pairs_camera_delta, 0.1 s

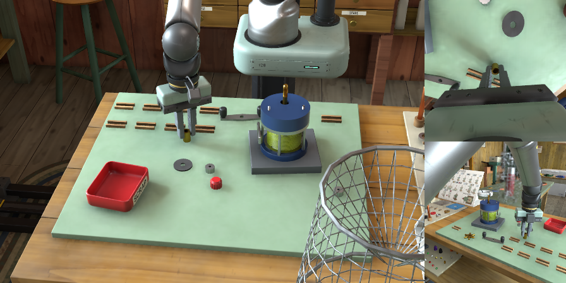R -59 -24 1409, 3 81 59, -92 25 -30, 16. Base. Camera 855, -3 -80 -59

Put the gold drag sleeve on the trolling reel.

position x=+0 y=-10 z=-8 rotation rx=+0.1 ry=+0.0 rz=+0.1 grip=-6
